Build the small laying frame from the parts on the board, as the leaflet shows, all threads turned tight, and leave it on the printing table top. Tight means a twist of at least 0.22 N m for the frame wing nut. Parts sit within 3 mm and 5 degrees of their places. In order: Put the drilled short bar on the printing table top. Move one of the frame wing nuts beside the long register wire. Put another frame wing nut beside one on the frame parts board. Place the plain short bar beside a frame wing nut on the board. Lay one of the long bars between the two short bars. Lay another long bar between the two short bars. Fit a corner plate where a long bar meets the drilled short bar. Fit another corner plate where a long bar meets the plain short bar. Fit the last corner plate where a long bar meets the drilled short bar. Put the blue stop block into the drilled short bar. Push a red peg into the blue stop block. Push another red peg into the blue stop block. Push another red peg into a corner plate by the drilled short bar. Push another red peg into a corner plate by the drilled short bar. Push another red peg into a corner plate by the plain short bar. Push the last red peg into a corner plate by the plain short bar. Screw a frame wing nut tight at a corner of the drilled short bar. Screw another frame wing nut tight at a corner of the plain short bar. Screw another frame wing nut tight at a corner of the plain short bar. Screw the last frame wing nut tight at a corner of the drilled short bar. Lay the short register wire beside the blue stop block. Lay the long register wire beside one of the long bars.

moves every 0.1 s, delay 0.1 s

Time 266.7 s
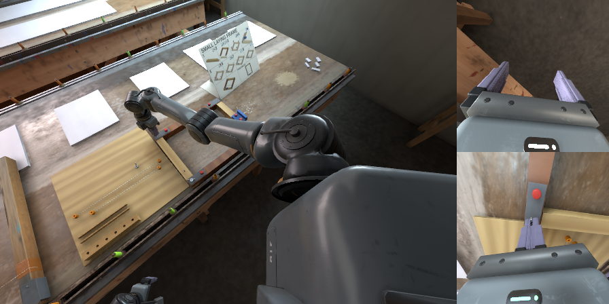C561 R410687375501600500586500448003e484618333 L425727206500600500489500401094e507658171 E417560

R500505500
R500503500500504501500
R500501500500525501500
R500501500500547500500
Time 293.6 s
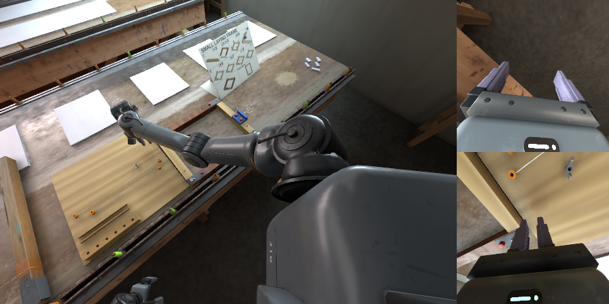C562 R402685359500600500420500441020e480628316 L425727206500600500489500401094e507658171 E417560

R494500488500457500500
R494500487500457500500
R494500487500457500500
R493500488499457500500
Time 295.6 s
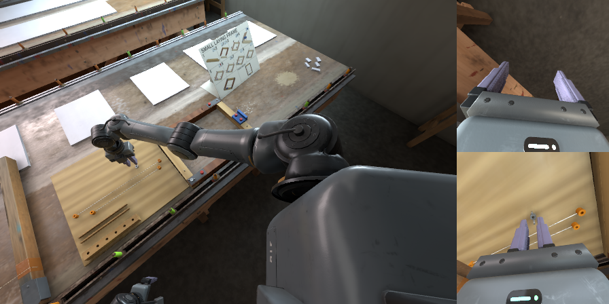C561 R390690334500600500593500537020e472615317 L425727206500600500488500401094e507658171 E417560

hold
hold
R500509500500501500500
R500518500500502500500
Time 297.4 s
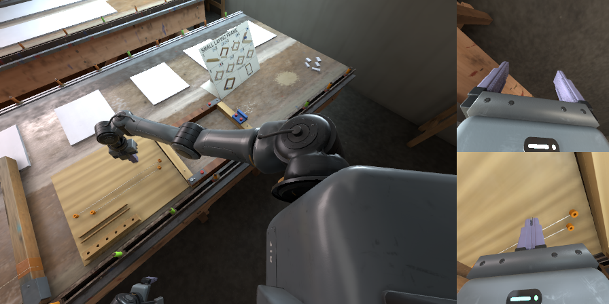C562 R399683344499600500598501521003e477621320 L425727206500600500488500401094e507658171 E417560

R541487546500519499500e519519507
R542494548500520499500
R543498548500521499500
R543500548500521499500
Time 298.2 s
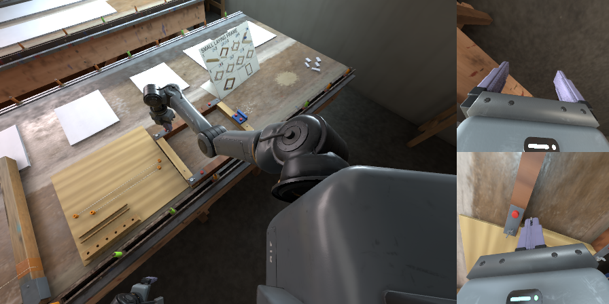C562 R433681383500600500593500464003e493631329 L425727206500600500489500401094e507658171 E417560

R541500547500520500500
R541499547500520500500
R541500547500520500500
R542500547501520499500
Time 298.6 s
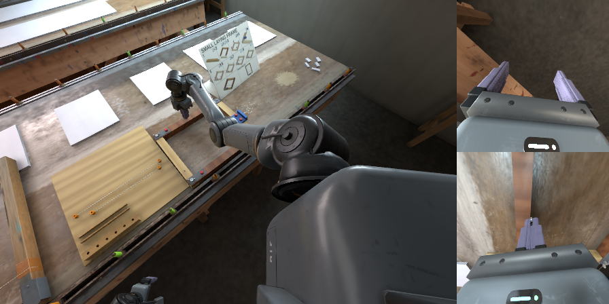C562 R452682404500600499578500437003e503629340 L425727206500600500488500401094e507658171 E417560

R541499547501520500500
R541500546500520500500
R541500546500520500500
R539500545501519500500
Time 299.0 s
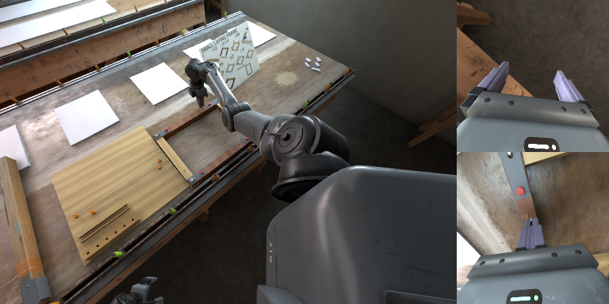C562 R472682428500600499552499414003e514622353 L425727206500600500488500401094e507658171 E417560

R535501541501517500500
R525505529501512500500
R514509517501507500500
R505508507500503499500
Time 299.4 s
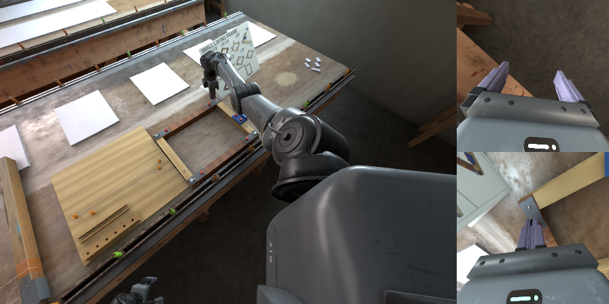C561 R482684439500600500537500407003e519611361 L425727206500600500488500401094e507658171 E417560

R501503502
hold
hold
hold
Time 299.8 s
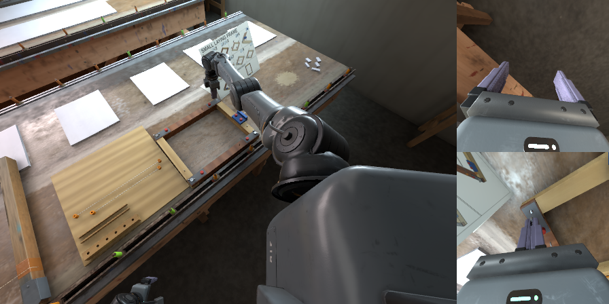C561 R482684439500600500537499407003e518609361 L425727206500600500488500401094e507658171 E417560

hold
R499500499
R499500499
hold
hold
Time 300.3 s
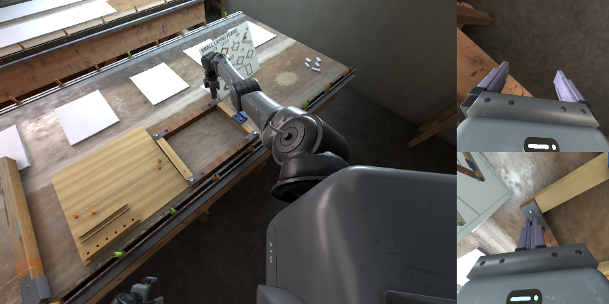C561 R482684439500600500537499407003e518610361 L425727206500600500488500401094e507658171 E417560

R506502503
R511504505501500501500
R510505504
R506506502500500500500
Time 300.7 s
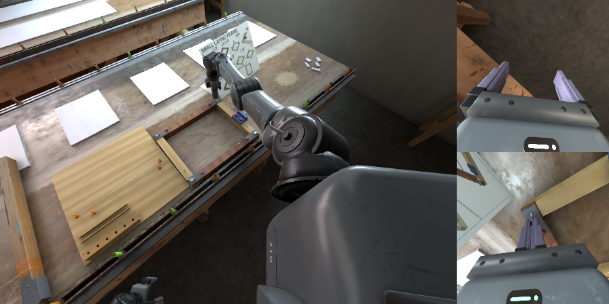C562 R485685441500600500537501407003e520610362 L425727206500600500488500401094e507658171 E417560

R502506501
R500505501
R500504500
R500504500500504500500
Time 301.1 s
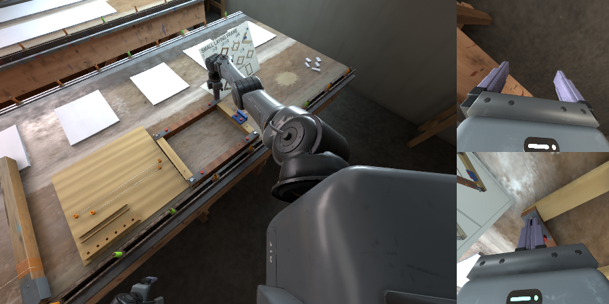C561 R486688441500600500537500407003e519608362 L425727206500600500488500401094e507658171 E417560

R500504500500525500500
R500503499500547500500
R500501499500557500500
R500501499500555500500
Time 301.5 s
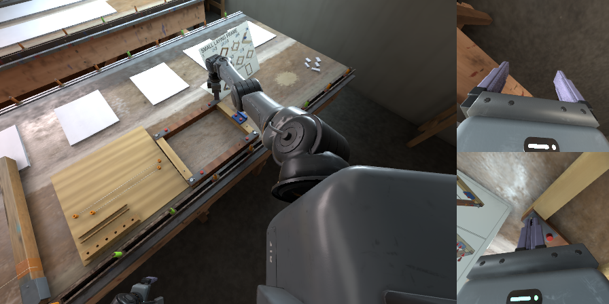C561 R486688441500600500490500401003e519613360 L425727206500600500489500401094e507658171 E417560

R499501499500534500500
R499501499500512500500
hold
hold
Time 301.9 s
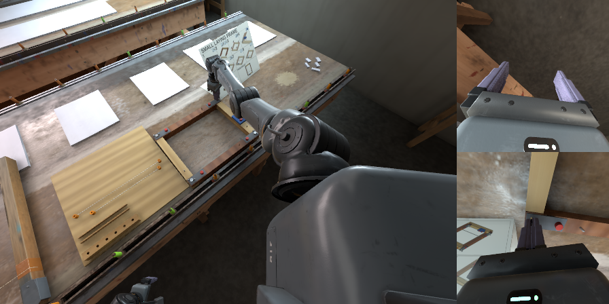C561 R486688441500600501450500413003e518616358 L425727206500600500488500401094e507658171 E417560

R500500499500525500500
R500500499500550500500
R500500499499558500500
R499500499499559501500
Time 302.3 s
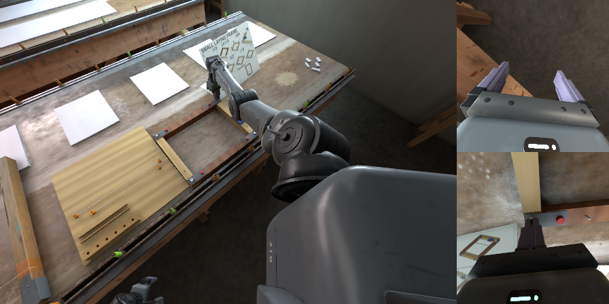C561 R486688441500600501416501446003e515616357 L425727206500600500488500401094e507658171 E417560

R500500499500559501500
R500500500500559500500
R500500500499559500500
R500500499500559500500
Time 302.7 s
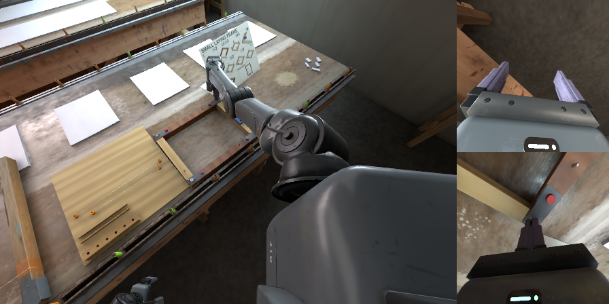C561 R486689441500600500405500532003e511610358 L425727206500600500488500401094e507658171 E417560

R500500499500559500500e497492503
R500500499500551501533e500499501
R500500499500509500500
R500500499499464500500
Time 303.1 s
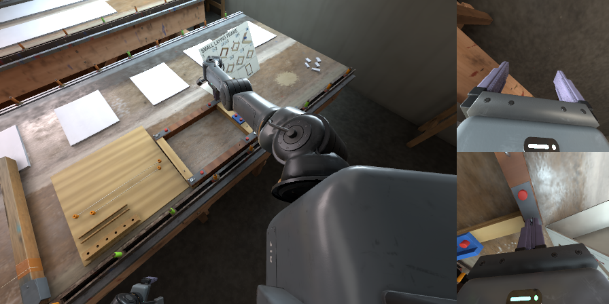C561 R486688441500600501453499588003e510608359 L425727206500600500489500401094e507658171 E417560

R500500499499444500500e508520494
R500500499500440500500
R501500500500441500500
R501500501500441500500
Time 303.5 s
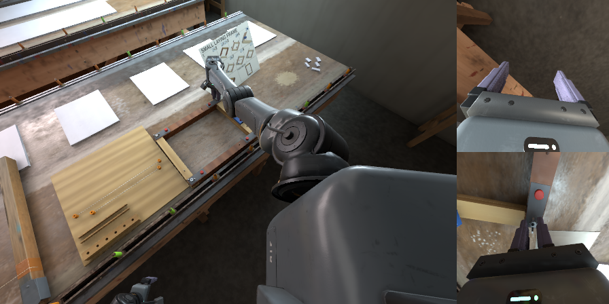C561 R486688440500600500403500526034e514616357 L425727206500600500489500401094e507658171 E417560

R500499501500441500500
R500500500500442500500
R500500500500442500500
R500500500499442500500
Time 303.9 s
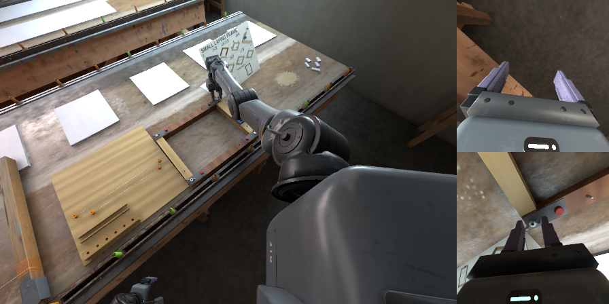C561 R486688441500600501420501440036e518615358 L425727206500600500488500401094e507658171 E417560

R500500500499442501500
R500499500500442501464
R500500500500442500500
R500501499500450500500e499493503
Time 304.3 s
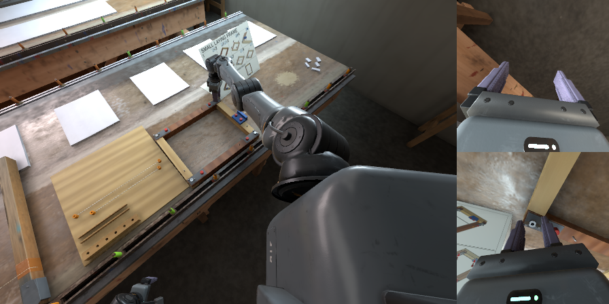C561 R486688441500600500497500400036e519607363 L425727206500600500488500401094e507658171 E417560

R499499500500492500500
R499501499500535500500e500516493
R500501499500555500500
R500501499500560500500
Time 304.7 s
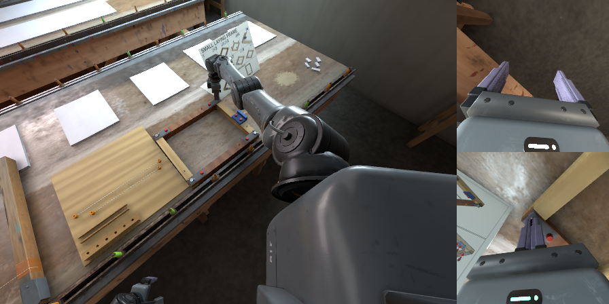C561 R486688441500600500491500400003e519612360 L425727206500600500488500401094e507658171 E417560

R500501500500560500500
R500501500500560501500
R500501500500560501500
R500501500500561501500
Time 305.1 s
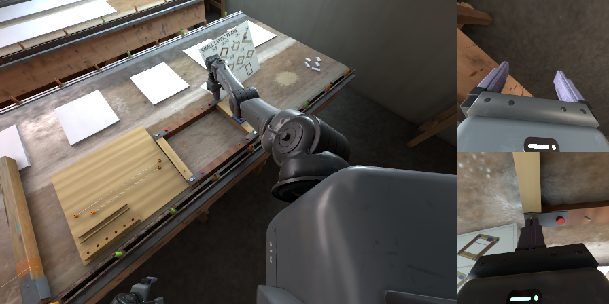C562 R486688441500600500416500445003e516616357 L425727206500600500489500401094e507658171 E417560

R500501500500560500500
R500501500500559500500
R500501500500559500500
R500501500500560500500
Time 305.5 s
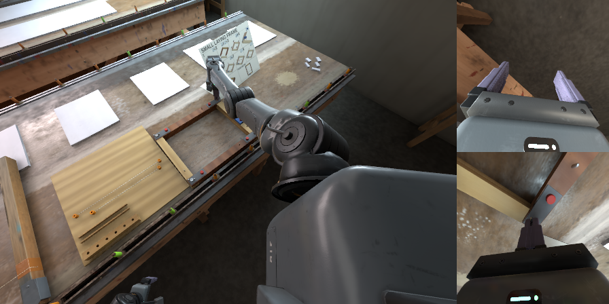C562 R486688441500600500405500532003e511612358 L425727206500600500488500401094e507658171 E417560

R500501500500560500500
R501501500500551500533e500497501
R501501500500509500500
R501501500501464500500
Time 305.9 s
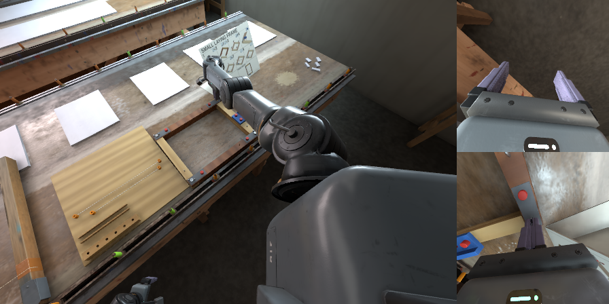C561 R486688441500600500453500588003e511609359 L425727206500600500488500401094e507658171 E417560

R501501500500444500500
R500501499500441500500
R500499500500441500500
R500500500500441500500
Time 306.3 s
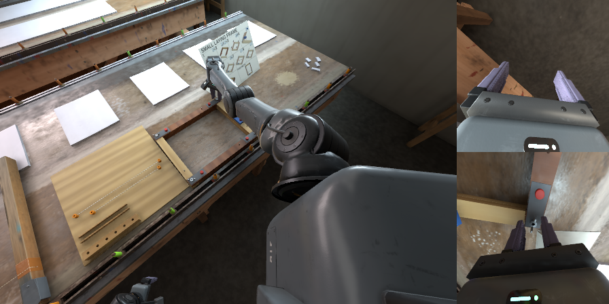C562 R486689441500600500403500526036e514616357 L425727206500600500488500401094e507658171 E417560

R500500501500442500500
R500500500500442500500
R500500500500442500500
R500500500499441501500
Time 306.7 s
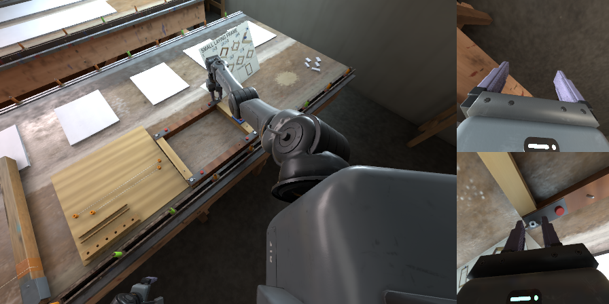C562 R486689441500600501427501432036e518615359 L425727206500600500488500401094e507658171 E417560

R500499500499442501500
R500499501500442500464
R500500500500442500500e500490504
R500500499500450500500
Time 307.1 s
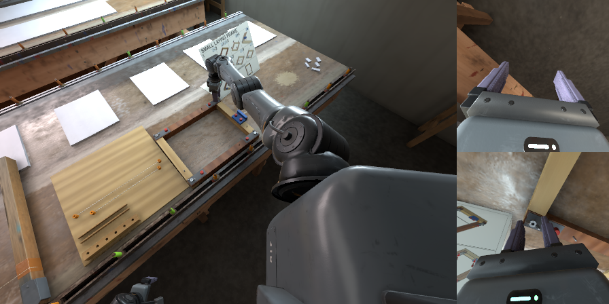C561 R486689441500600500497500400036e519607363 L425727206500600500488500401094e507658171 E417560

R500501499500491500500
R500500501500536500500e501511495
R499500500500556500500
R500500499500560500500
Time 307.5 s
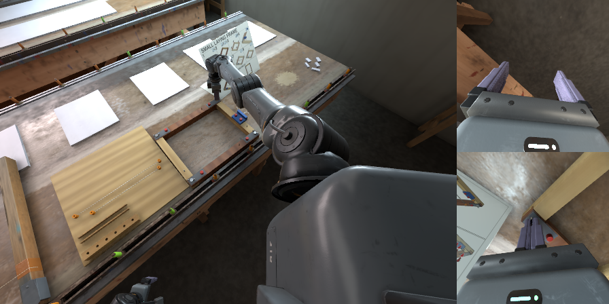C561 R486688441500600500490500400003e519611361 L425727206500600500488500401094e507658171 E417560

R500500500500560500500
R500500500500560500500
R500500500500560501500
R500500500500560501500
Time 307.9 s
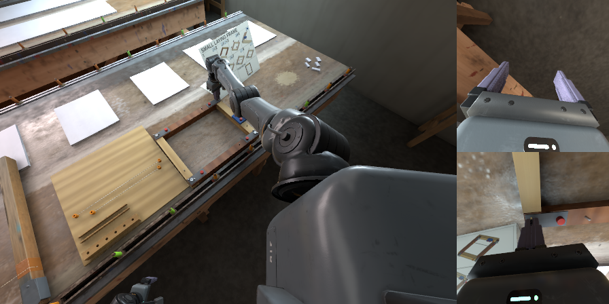C562 R486688441500600500416500446003e517616357 L425727206500600500489500401094e507658171 E417560

R500500500500559500500
R500500500500559500500
R500500500500559500500
R500500500500558500500
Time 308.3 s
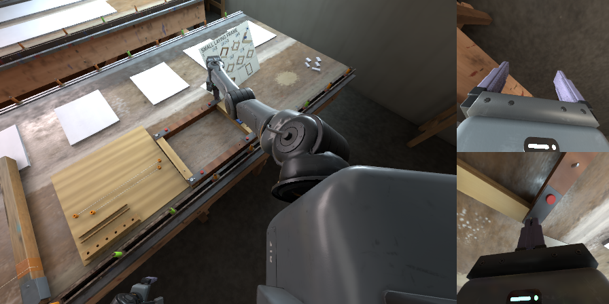C562 R486688441500600500406500533003e512613357 L425727206500600500488500401094e507658171 E417560

R500500500500558500500
R501500500500554500500e497486505
R501500500500534500500
R501500500500512500500
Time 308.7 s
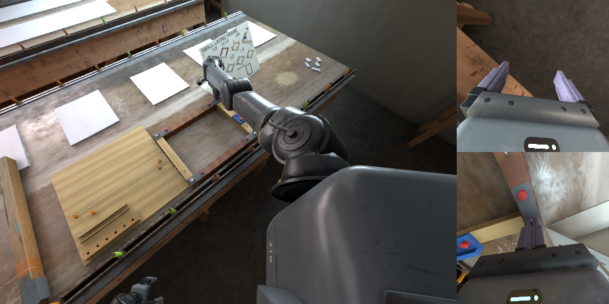C561 R486688441500600500459500591003e510607359 L425727206500600500488500401094e507658171 E417560

hold
hold
R501500500500474500533
R501500500500449500500
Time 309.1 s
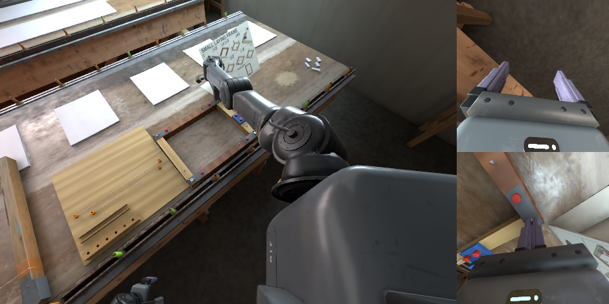C561 R486689441500600500459500591003e510608359 L425727206500600500488500401094e507658171 E417560

R501500500500441500500
R501500500500440500500
R500500500500440500500
R500501500500440500500
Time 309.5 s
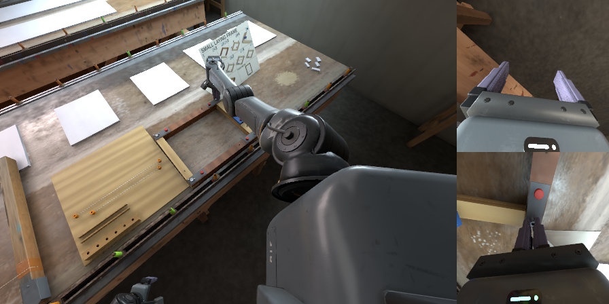C562 R486689441500600500404500527024e514615357 L425727206500600500488500401094e507658171 E417560

R500500500500441500500
R501499500500441500500
R500500500500442500500
R500501500500442500500
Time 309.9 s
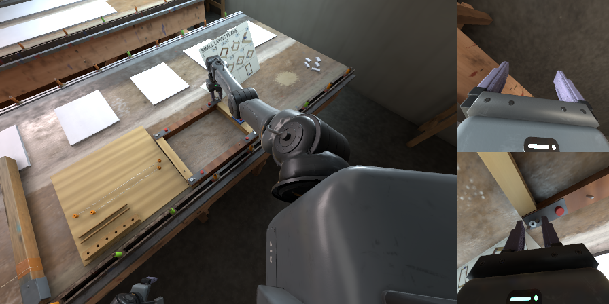C562 R486689441500600500420500440036e518615359 L425727206500600500489500401094e507658171 E417560

R499500500500442501500
R500499500500442501464
R500499500500442500500
R500500500500450500500e498492504
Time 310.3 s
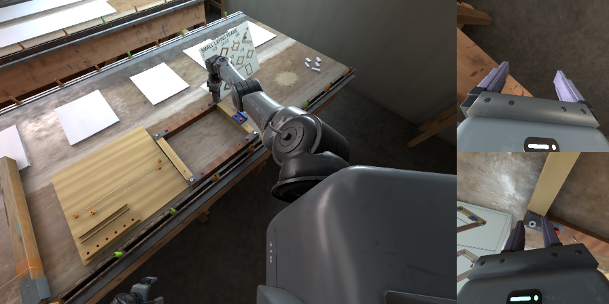C562 R486689441500600500496500400036e519607363 L425727206500600500488500401094e507658171 E417560

R500500500500491500500
R500501499500535500500
R500501499499555500500e498518491
R500501499500559500500
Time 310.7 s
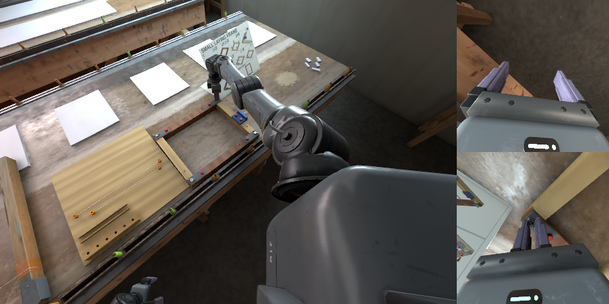C561 R486688441500600500490500400003e519611361 L425727206500600500488500401094e507658171 E417560

R500501499500560500500
R500501499499560500500
R500501499499560500500
R500501499500559500500
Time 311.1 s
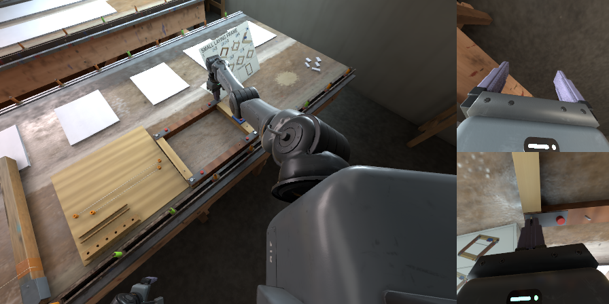C561 R486688441500600500416500446003e516616357 L425727206500600500488500401094e507658171 E417560

R500501499500559500500
R500501499499560500500
R500501499499560500500
R500501499500559500500
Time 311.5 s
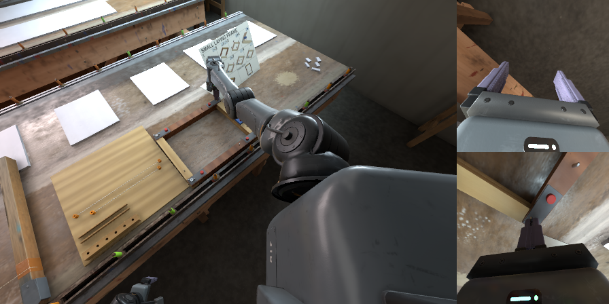C561 R486688441500600500405500532003e511612358 L425727206500600500488500401094e507658171 E417560

R500501499500559501500e495483507
R500501499500551501533e498492503
R500501499500509500500e502507498
R500501499500465500500
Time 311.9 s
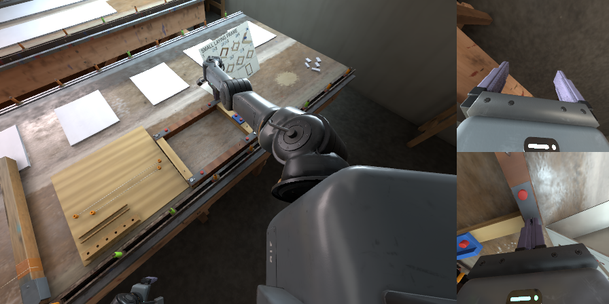C561 R486689441500600501452500588003e510609359 L425727206500600500488500401094e507658171 E417560

R500501499500445500500
R500501499499441500500
R501500501500441500500
R501499502500442500500
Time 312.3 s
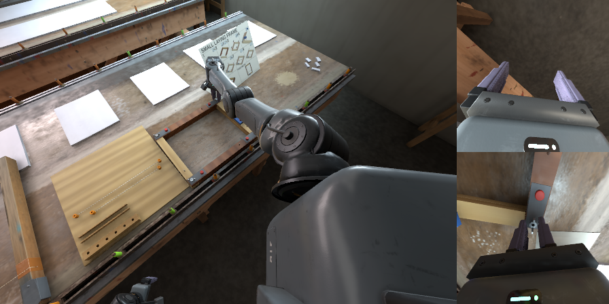C562 R486689440500600500403500526036e514616357 L425727206500600500489500401094e507658171 E417560

R500500500500442500500
R500500500500441500500
R500500500500441500500
R500500500500442501500
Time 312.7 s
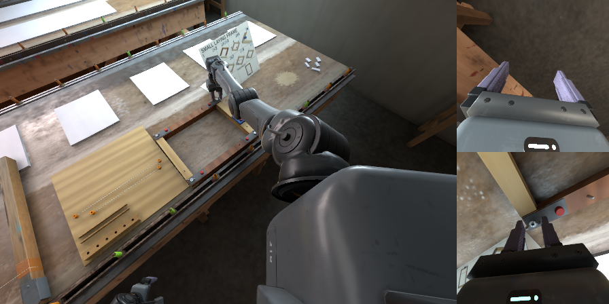C562 R486689441501600500420501440036e518615359 L425727206500600500488500401094e507658171 E417560

R499499500499442501500
R499500500500442500464
R500500500500442500500e500488506
R500500499500450500500
